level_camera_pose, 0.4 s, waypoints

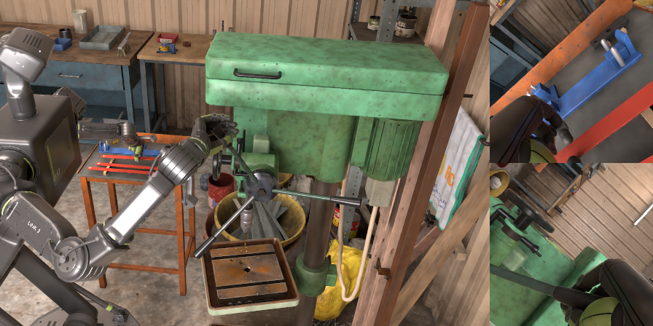R -3 535 956, 84 2 55, -54 14 83, 0, tips 17 55 119, 21 60 125, 5 40 120, -11 45 119, -27 50 109. L -428 1118 1744, -5 100 1, -6 0 -100, 7, tips 18 -31 107, 18 -62 109, 6 -45 63, -10 -43 56, -22 -42 51. Base. Camera 1864, 2 54 84, 100 -4 0
R499634489584502555446514583000t500500500i500500500m500500500r500500500l500500500 L393779686495600501494500400007t500500500i500500500m500500500r500500500l500500500 B500500500

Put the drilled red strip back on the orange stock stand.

R499634488583502555445514582000t507518489i498476489m500499500r500498500l499500500 L393783686494600501494501400000t499498499i501504498l500500501
